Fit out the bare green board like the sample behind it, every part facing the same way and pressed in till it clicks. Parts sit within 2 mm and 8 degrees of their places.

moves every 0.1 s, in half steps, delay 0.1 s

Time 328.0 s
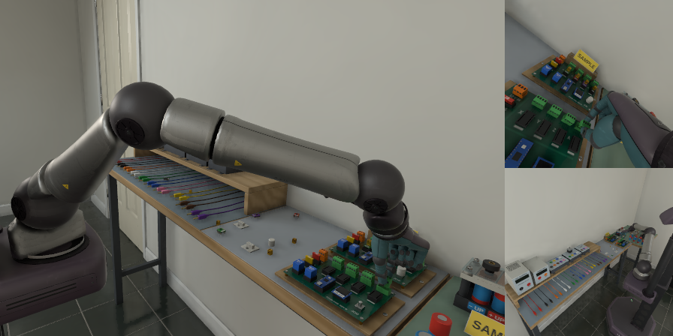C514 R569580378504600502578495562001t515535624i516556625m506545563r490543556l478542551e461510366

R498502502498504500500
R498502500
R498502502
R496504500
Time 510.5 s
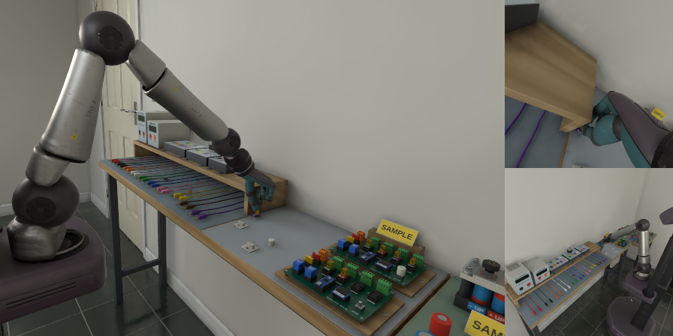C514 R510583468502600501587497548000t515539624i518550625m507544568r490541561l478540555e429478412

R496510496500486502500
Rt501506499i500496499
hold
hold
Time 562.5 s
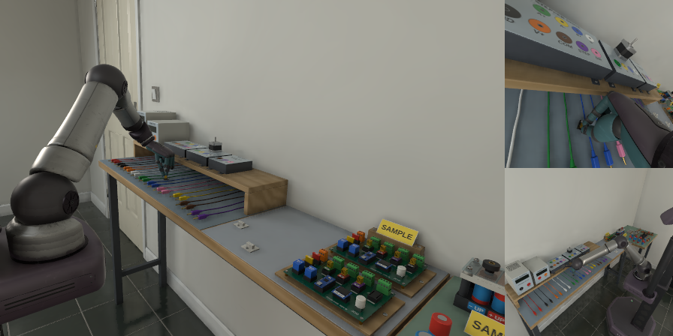C514 R418584549503600501600497508000t514538626i517549625m506544569r490541561l479540555e404500464

R496534496496498502500
R496524496
R496514496498500502500
R498512496
R498510496
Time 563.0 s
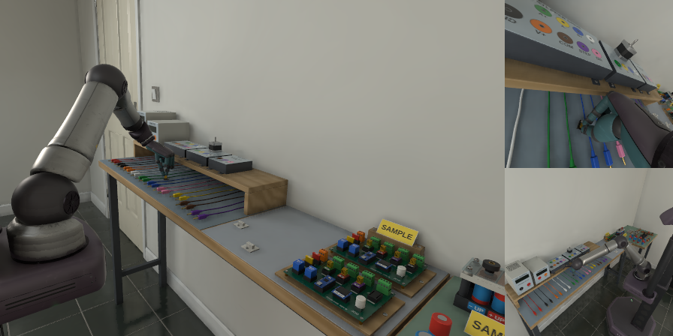C514 R418584549503600500600497509000t514539625i517550625m506544569r490541561l479540555e403499463

hold
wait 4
R498506496
R500500498500500500500
R500494498
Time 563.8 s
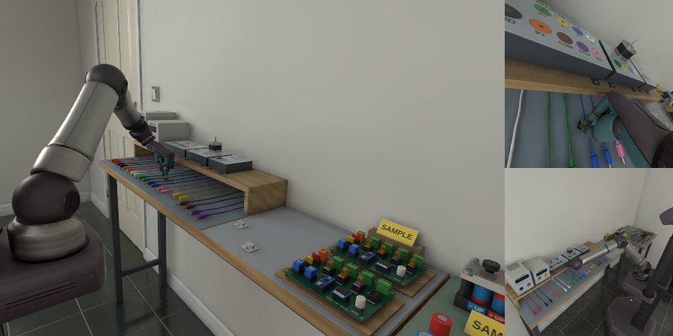C514 R418584549502600500600498508000t514539625i517550625m506544569r490541561l479540555e403499463

R500490498
R500490498
Rt501505499i500499500
Rm500500502r500500502l500500502
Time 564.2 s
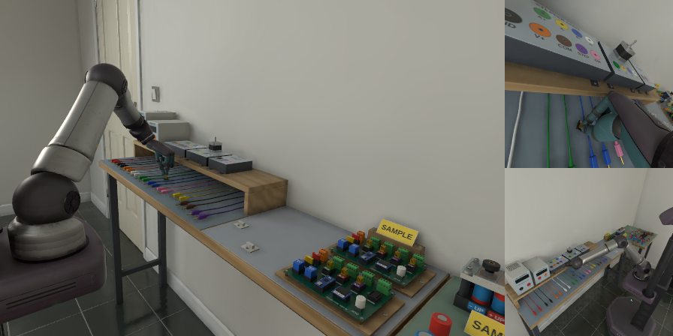C514 R418582550502600500600498508000t514540625i517550625m506544569r490541561l479540555e403499463

Rm500500503r500500503
Rt501506498i500497499m500500503l500500502
hold
Rr500500501
R500498496500496500500
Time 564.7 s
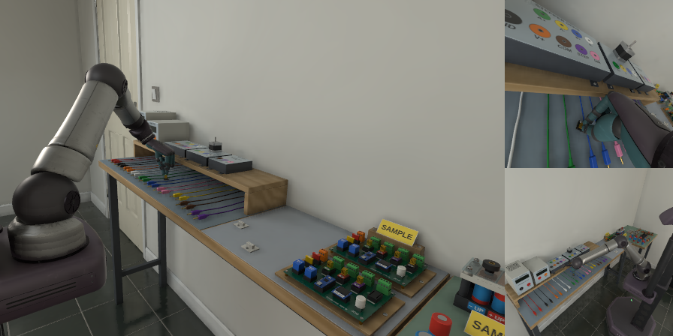C514 R418582550502600500600498508000t514540625i517551625m506544572r490541564l478540558e403499463

R500492496500486498500t502501499i500501500m500500501l501500501
R500486496501472494500t501495499i499508500m500500502r500500501
R500480498501454490500t501491499i499512500r500500502l500500501
R500478498501442488500i499510500l500499501
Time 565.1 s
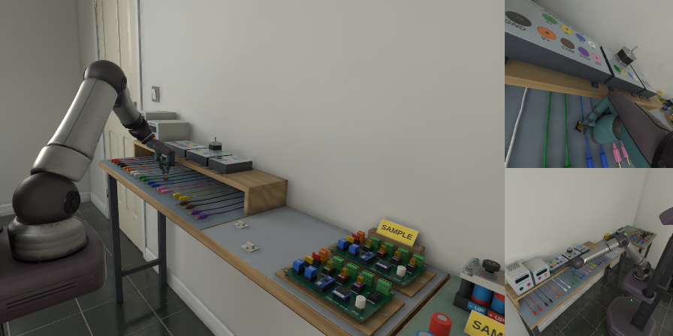C514 R418581549504600500598496519000t515538624i516554626m506544573r490541565l479540559e404497461

R500482496499436488500i499506500
R498490496497434488500e520468458
R498494496497432488500
R498496498497432486500
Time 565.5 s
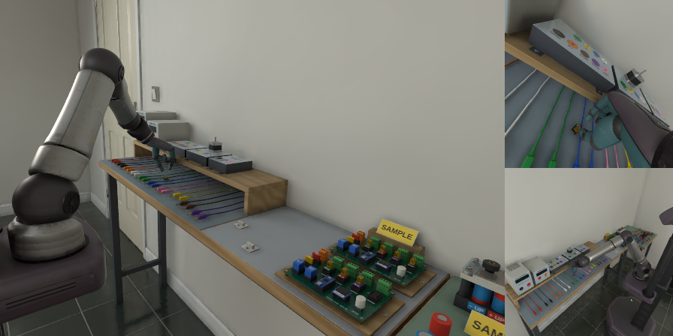C514 R418578550512599502583489555007t515531624i515562626m506544574r490541566l479539559e405490454

R498496496495432485500
R498496496493432485500
R498498496491434485500
R500496496491434485500
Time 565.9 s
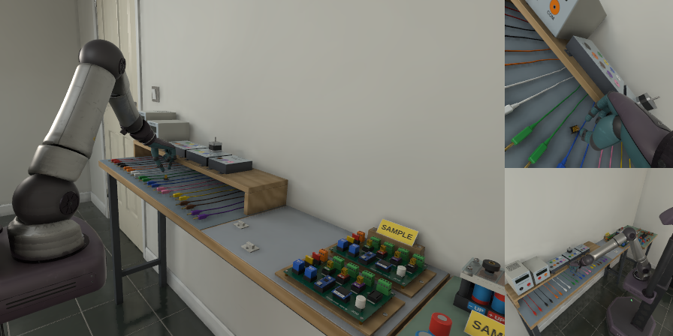C514 R418578550519598505552486584007t515531624i515562626m506544574r490541566l479539559e409486447

R498498498491436485500
R500498498491438485500
R500502496491444487500
R502504496491452487500
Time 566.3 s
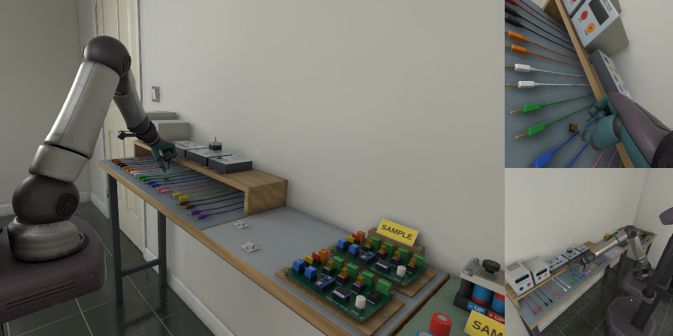C514 R419578550526596508515488598007t515531624i515562626m506544574r490541566l479539559e414485443

R502506496491462489500
R502506498493470491500
R500508498496482496500
R500510498
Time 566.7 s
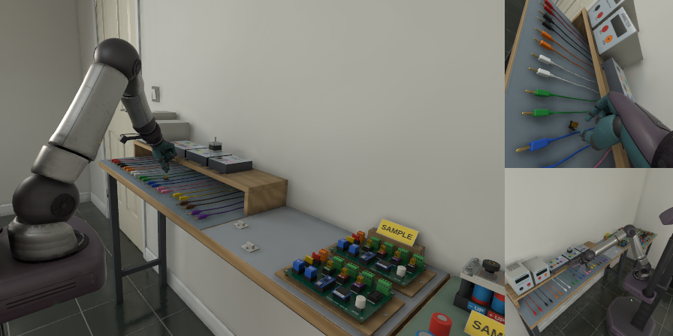C514 R419579550530595509492493599007t515531624i515562626m506544574r490541566l479539559e420486442

R500508498500496500500
R500504498
R500500496500500500500
hold
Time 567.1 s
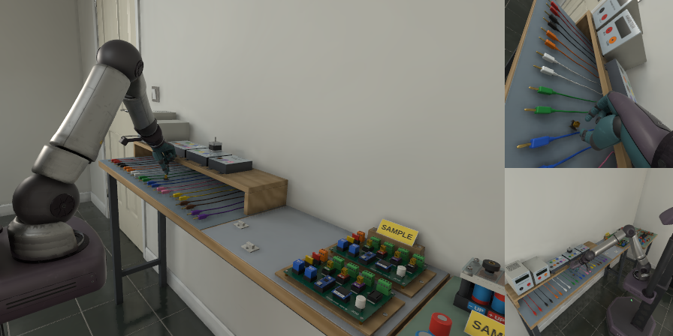C514 R419581550530595510489493599007t515531624i515562626m506544574r490541566l479539559e422486442

hold
hold
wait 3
R496510498
R492520499
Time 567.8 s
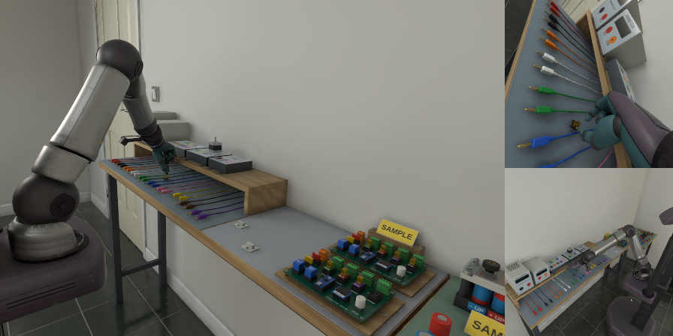C514 R419581549530595510489493599007t515531624i515562626m506544574r490541566l479539559e421486442

R492526499e498508516
R496522500
R498516498
R500512496
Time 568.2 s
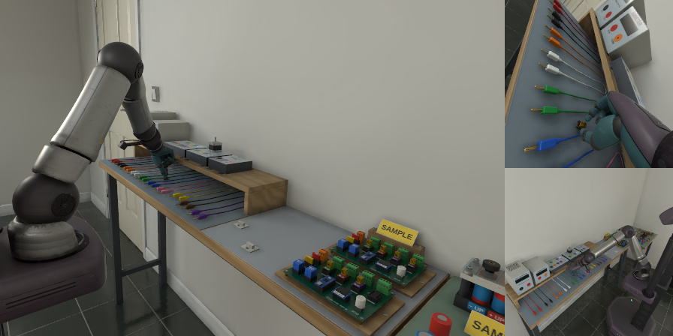C514 R418585550530595510489493599007t515531624i515562626m506544574r490541566l479539559e421487445

hold
R500502498
hold
Rt500504500i501495500
hold
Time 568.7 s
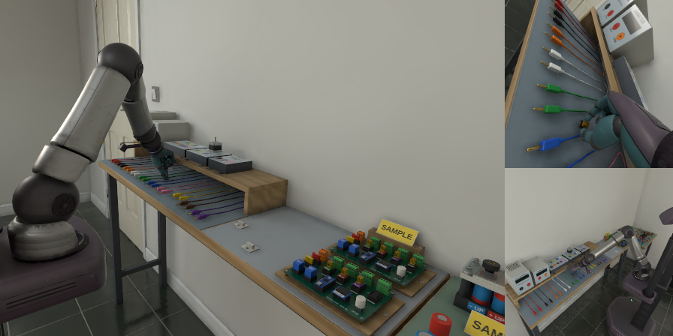C514 R418586550530595510489493599007t515531624i515562626m506544574r490541566l479539559e420488445

Rt500504500i500494500
Rt500504500i500495500
Ri501494500
Rt501502499i501496498
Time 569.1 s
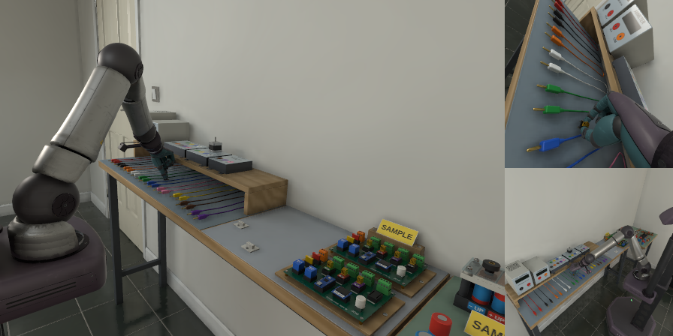C514 R418586550530595510489493599000t515535624i516557626m506544574r490541566l479539559e420488445

Rt501507497i502491496m500500498r500500498l500501498
Rt501512496i502488495m500500497r500500497l501500497
Rt501513496m500500497r500500497l501501497
Rm500500497r500500497l501501497
